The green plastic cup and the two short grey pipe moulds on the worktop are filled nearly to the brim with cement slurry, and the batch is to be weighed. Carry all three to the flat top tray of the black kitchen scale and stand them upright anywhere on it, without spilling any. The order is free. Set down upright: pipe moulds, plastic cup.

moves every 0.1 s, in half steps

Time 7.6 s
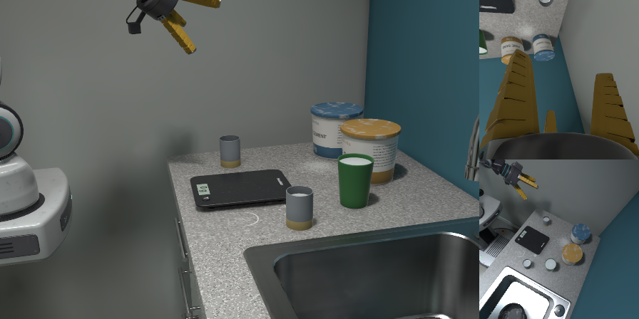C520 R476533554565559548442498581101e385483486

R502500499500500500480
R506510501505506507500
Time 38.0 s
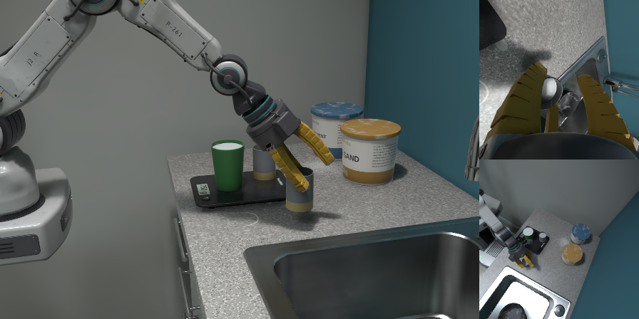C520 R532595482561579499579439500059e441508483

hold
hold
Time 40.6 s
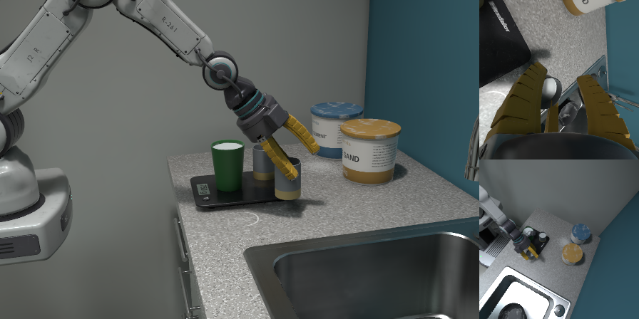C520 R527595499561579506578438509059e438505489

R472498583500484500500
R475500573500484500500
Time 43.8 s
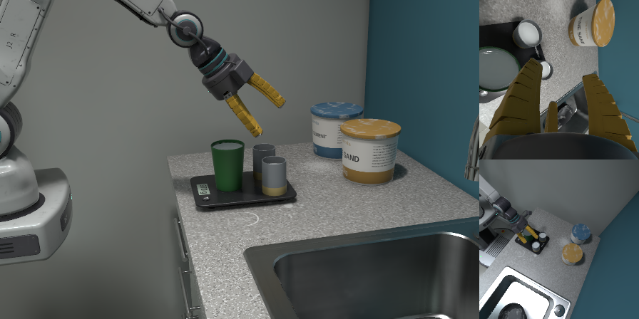C520 R510576512560579513577438517074e419492492

hold
hold
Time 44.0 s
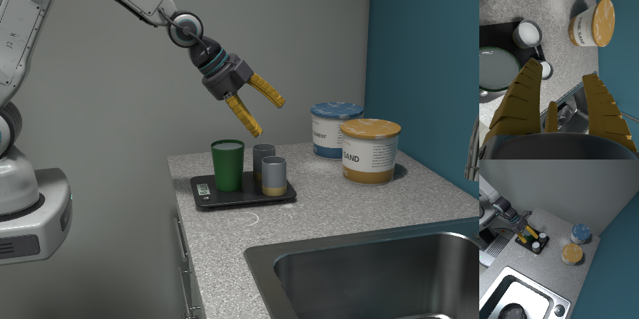C520 R510576512560579513577438517074e419492492

hold
R502502499
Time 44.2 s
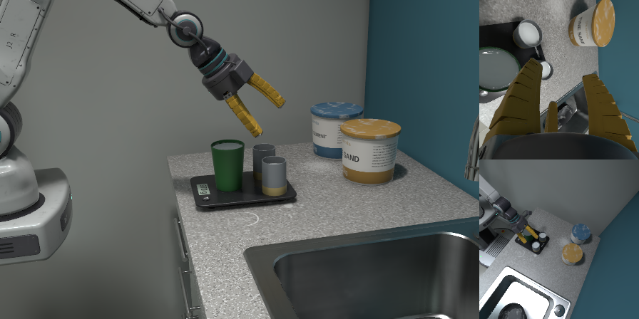C520 R510576512560579513577438517074e419492492

hold
R501500497
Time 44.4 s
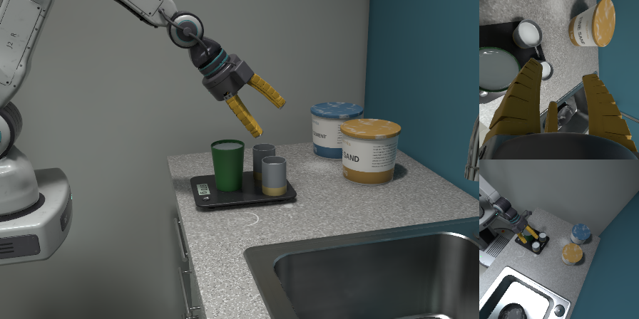C520 R510577512560579513577438517074e419493492

hold
hold
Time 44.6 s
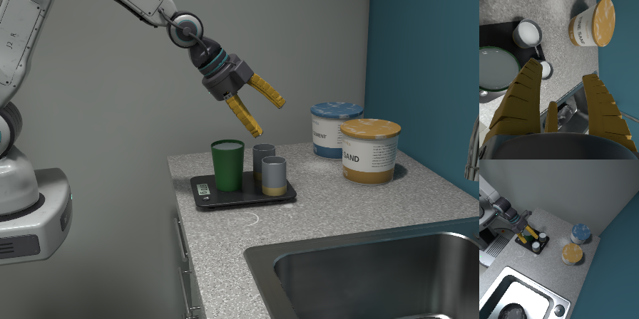C520 R510577512560579513577438517074e419493492

hold
hold
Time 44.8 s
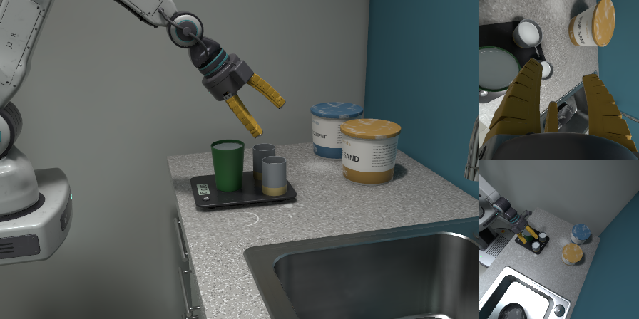C520 R510577512560579513577438517074e419493492

hold
hold
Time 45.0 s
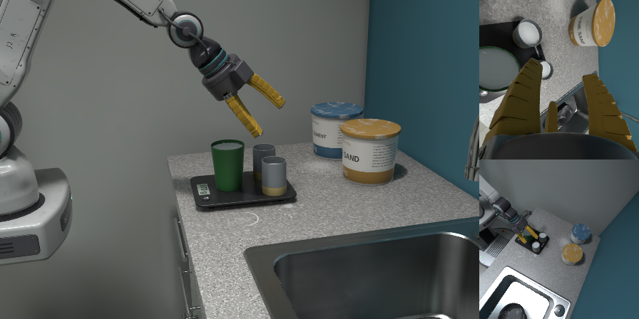C520 R510577512560579513577438517074e419493492

hold
hold
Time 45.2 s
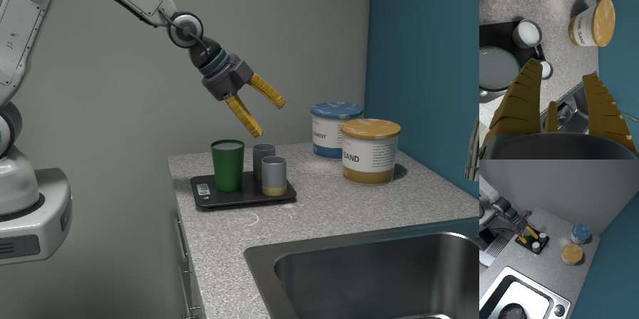C520 R510576512560579513577438517074e419493492

hold
hold
